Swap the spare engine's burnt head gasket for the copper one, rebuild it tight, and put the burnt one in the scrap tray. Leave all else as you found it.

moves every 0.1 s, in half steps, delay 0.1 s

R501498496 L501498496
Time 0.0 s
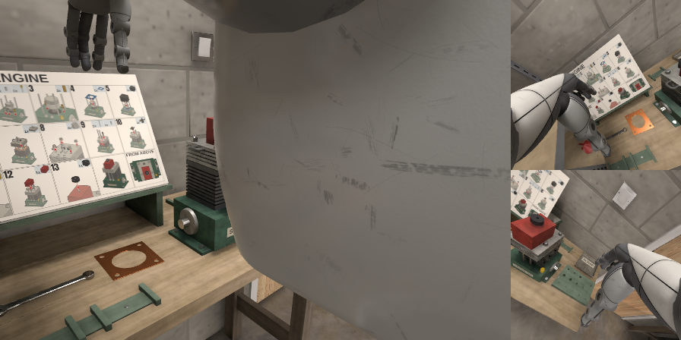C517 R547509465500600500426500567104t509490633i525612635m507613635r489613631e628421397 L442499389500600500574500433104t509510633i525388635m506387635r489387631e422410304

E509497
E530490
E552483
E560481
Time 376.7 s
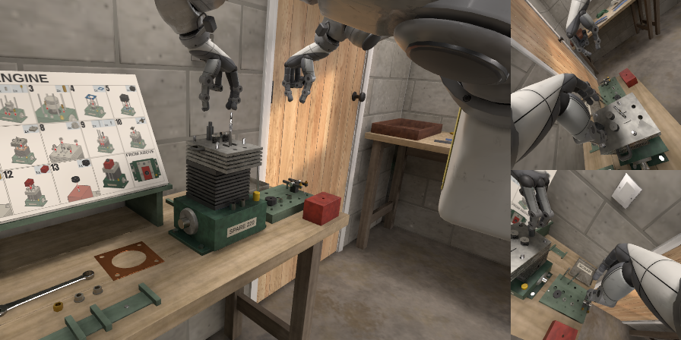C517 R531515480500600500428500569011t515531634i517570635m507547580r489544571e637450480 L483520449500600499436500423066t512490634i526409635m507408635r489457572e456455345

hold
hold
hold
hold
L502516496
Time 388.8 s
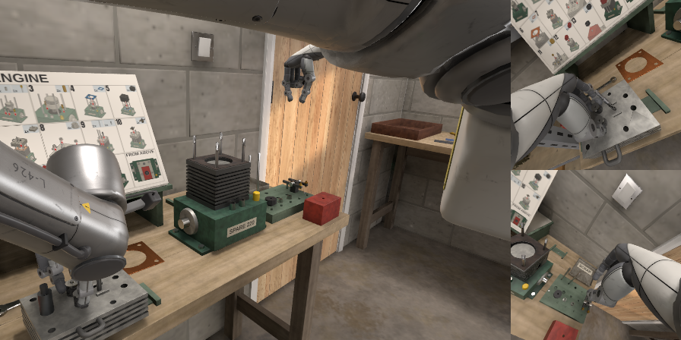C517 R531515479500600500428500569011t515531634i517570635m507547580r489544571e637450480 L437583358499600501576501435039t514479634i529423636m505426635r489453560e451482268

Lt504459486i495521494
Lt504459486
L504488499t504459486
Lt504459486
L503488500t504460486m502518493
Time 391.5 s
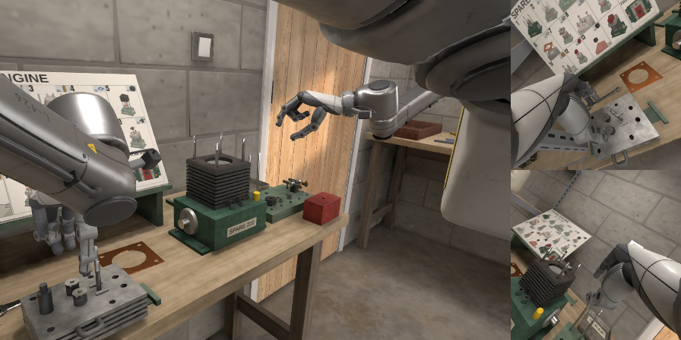C517 R524535459438577518426436521020t515526634i516576635m507547580r489544571e649485483 L437567362500600500576500435066t512490634i526408636m507408635r489457571e452475266

R460532464504484524500 L492422571e485464548
R457528463504484524500 L492420573e486462560
R459528465504486524500e458572496 L494428566
R459528465504486524500e458568493 L496444551
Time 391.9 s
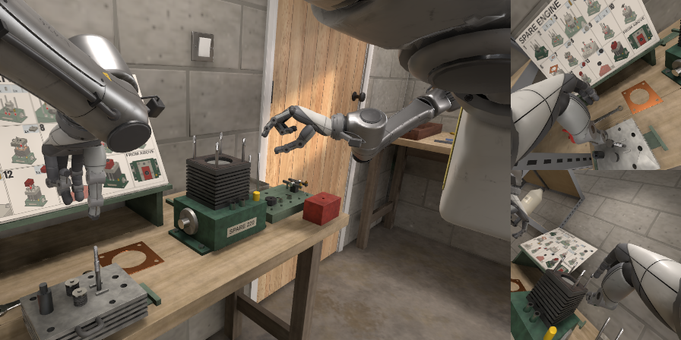C517 R514541452424564512437423512020t515526634i516576635m507547580r489544571e643503483 L435552376500600500576500435066t512490634i526408636m507408635r489457571e450467275

R459526465504486521500e456562492 L498460532
R465522469504488518500e462550492 L500480514
R475514477502492514500 L500492503
R489506488
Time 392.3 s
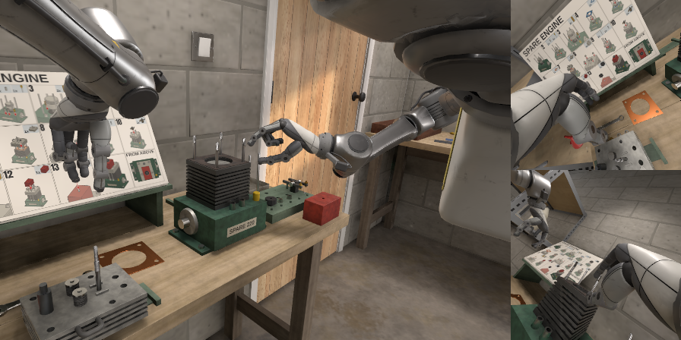C517 R506546445414551507449414504020t515526634i516576635m507547580r489544571e634516482 L434545382500600500576500435066t512490634i526408636m507408635r489457571e449463281

hold
R501498499500498500500
hold
hold
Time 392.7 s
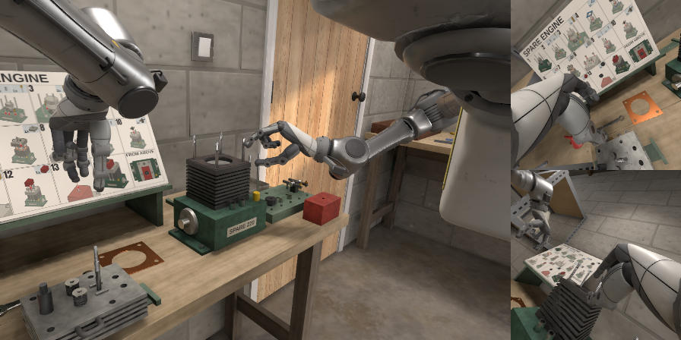C517 R505547444413550506450413503020t515526634i516576635m507547580r489544571e633518481 L434545382500600500576500435066t512490634i526408636m507408635r489457571e449463281

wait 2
R503498500 L503498500
R504498502
L503498500
hold
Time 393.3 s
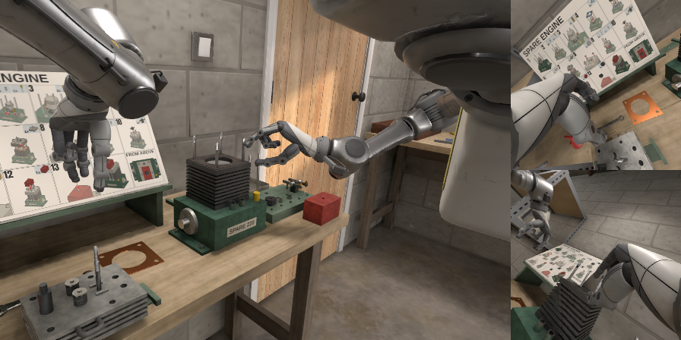C517 R505547444414550506450413503020t515526634i516576635m507547580r489544571e633517481 L434545382500600500576500435066t512490634i526408636m507408635r489457571e449463281

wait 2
Lt500501500i500498500m500503500
Lt499506501i497493501m499517493
Lt498513501i494486501m499535476
Lt497517499i493484499m500537457
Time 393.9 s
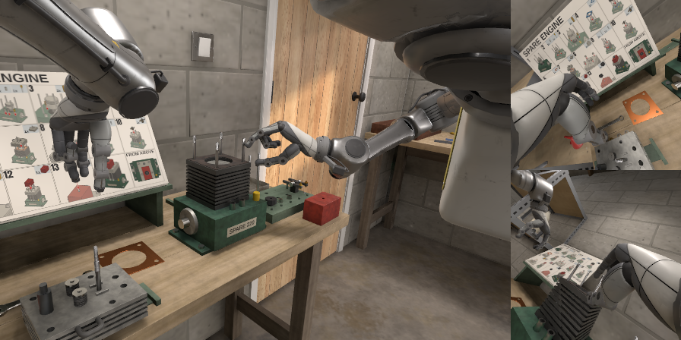C517 R505547445414550505450413503020t515526634i516576635m507547580r489544571e633517481 L434545382500600500576500435066t512492634i525405636m506415633r489457571e449463281

Lt498513498i494489497m500523457
Li498495498
Li499497499m501502492
Li499496499m500501497
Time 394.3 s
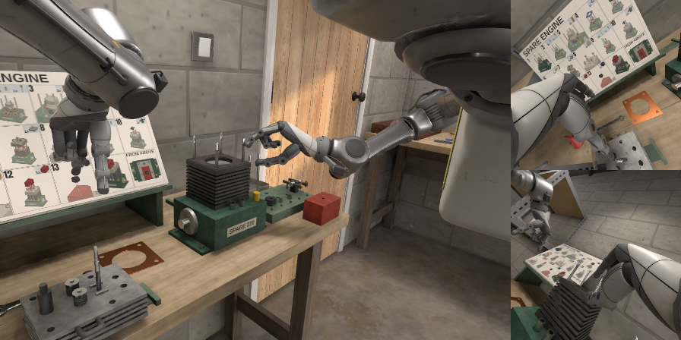C517 R505547445414550505450413503020t515526634i516576635m507547580r489544571e633517481 L434545382500600500576500435071t509510633i517391635m506452584r489457571e449463281

L503498500t501497501i499499500m500500498
L511488509t501494501i499504501m500500498
L525474523500502500500t502491501i500508501
L537464534500504500500t502490500i500510500
